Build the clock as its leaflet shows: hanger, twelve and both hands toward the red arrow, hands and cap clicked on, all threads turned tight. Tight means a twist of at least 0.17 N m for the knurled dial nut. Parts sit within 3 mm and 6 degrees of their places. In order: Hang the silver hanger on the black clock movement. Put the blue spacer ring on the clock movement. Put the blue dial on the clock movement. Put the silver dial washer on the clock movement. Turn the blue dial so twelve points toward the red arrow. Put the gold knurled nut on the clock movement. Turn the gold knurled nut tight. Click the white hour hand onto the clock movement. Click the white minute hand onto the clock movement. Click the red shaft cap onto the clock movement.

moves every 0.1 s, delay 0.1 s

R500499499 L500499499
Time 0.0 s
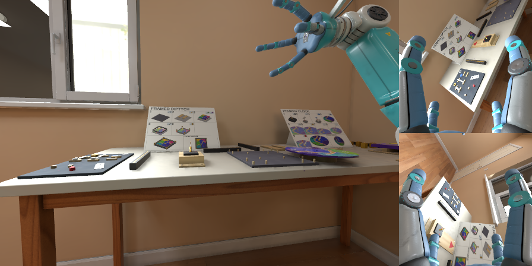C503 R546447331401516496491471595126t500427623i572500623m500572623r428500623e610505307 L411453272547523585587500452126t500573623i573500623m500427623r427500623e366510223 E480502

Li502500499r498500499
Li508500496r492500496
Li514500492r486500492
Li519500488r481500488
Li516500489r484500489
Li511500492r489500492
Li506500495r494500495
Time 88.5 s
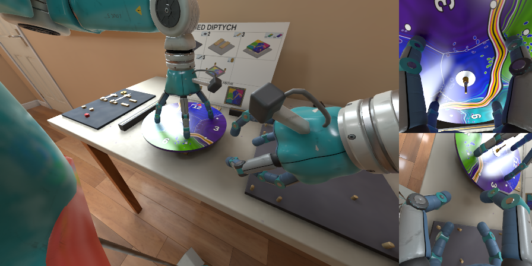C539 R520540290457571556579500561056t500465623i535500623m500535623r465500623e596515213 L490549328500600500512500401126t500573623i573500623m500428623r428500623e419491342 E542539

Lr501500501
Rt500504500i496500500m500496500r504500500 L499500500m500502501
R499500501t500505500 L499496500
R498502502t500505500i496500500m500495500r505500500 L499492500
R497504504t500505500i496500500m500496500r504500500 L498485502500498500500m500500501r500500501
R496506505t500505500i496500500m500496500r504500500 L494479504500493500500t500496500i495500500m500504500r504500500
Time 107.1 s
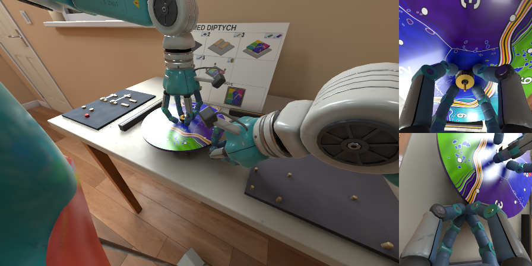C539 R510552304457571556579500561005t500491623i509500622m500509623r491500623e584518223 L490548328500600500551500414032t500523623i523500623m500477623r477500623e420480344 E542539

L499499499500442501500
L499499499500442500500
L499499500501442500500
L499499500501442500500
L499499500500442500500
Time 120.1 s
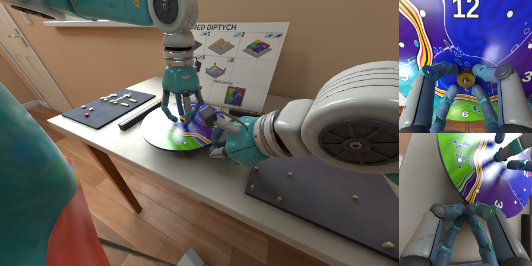C539 R510551304457571556579500561005t500491623i509500623m500509623r491500623e584518223 L490547328500600500589500546033t500523623i523500623m500476623r477500623e419484344 E542539

L500499500501442500500e500505499
Ri508500504 L499499500500441501500
L499498500500441500500
L499499500501442500500
L499499499500442501500
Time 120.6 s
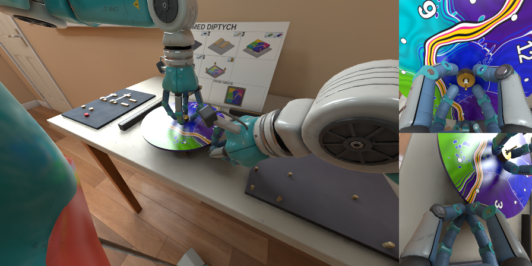C539 R510551304457571556579500561005t500491623i509500624m500509623r491500623e584518223 L490547328500600500499500600033t500523623i523500623m500476623r477500623e419487343 E542539

Ri508500503 L500499499500441500500t500499500i498500500m500501500r501500500
L499499500500448500500t500495500i494500500m500505500r505500500
L499499500500460500500
L499499500500483500500t500495500i494500500m500505500r505500500
L500499500500511500500t500495500i494500500m500505500r506500500
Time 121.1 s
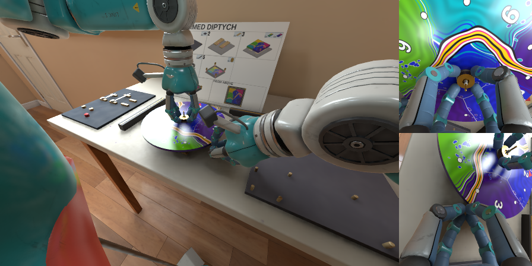C539 R510551304457571556579500561005t500491623i508500623m500509623r491500623e584518223 L490547328500600500421501561025t500519623i518500624m500480623r480500623e418492341 E542539

L500499500500534500500t500495500i494500500m500505500r501500500e502491503
L500499499500549500500t500498499i495500498m500504498r504500498
L500499499500556500500t500494496i489500494m500510495r511500494
L500500500500559499500t500490494i484500491m500514492r517500492
L500499500499559499500t500488494i483500490m500515492r518500491
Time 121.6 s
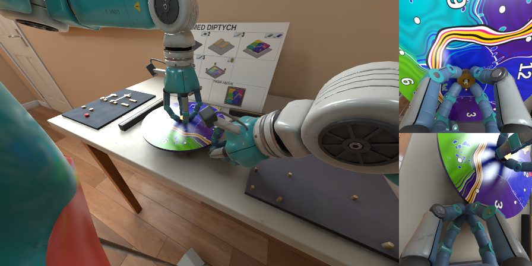C539 R510551304457571556579500561005t500491623i508500623m500509623r491500623e584518223 L490548328500600500487500599021t500517623i516500624m500483623r482500623e419489342 E542539

Ri508500502 L500498499499559500500t500491495i485500492m500513494r514500493
L500499499500559500500m500512494
L499499499500559499500t500489495i484500491m500514493r515500492
Ri508500503 L499498499500559499500t500489495i483500491r516500492
L499498499500558500500
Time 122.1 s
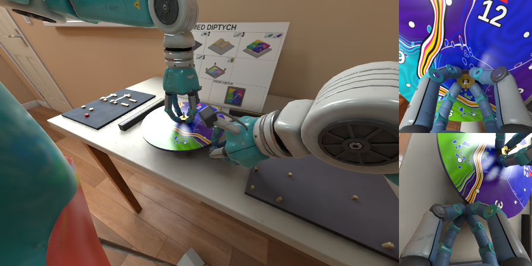C539 R510551304457571556579500561005t500491623i509500623m500509623r491500623e584518223 L490548328500600500583500556020t500516623i516500623m500483623r483500623e419485343 E542539

L499499499499558500500e502489503
L499499499499559500500
Ri508500504 L499498499500559500500
L499498499500559499500
L499499499499559500500
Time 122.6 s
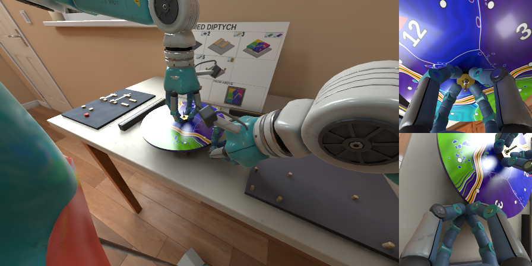C539 R510551304457571556579500561005t500491623i509500623m500509623r491500623e584518223 L490548328500600500581500441019t500516623i516500623m500483623r483500623e420480344 E542539

L499499499499559500500
L499499499500559500500
L498498499500558500500
L499499499500558500500
L499499500499559500500
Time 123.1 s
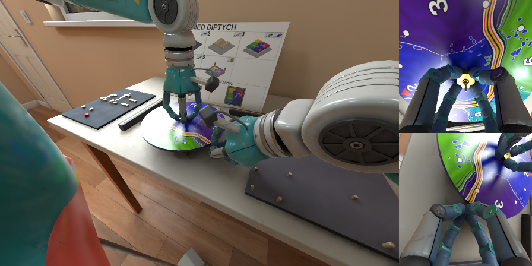C539 R510551304457571556579500561005t500491623i509500623m500509623r491500623e584518223 L490548328500600501495501400019t500516623i516500623m500483623r483500623e421478345 E542539

L499498500499559500500e501490502
L499499500500559499500
L499499500500559499500
L499498500500558500500t500490495i484501491r515501493
L499499500500551500500t500495498i492501496m500507497r507501497
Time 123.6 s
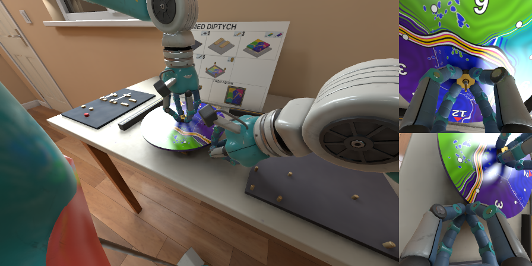C539 R510551304457571556579500561005t500491623i509500623m500509623r491500623e584518223 L490547328501600500408501461019t500516623i516500623m500483623r483500623e422474345 E542539

Ri507500503 L499499500500541500500t500501500i500500501m500500501r499500500
L499498500500526500500t500502500i502500500m500498500r499500500
L499499500500511500500t500503500i503500500m500497500r497500500
Lt500503499i503500499m500497499r497500499
Lt500504500i506500500m500496500r496500500
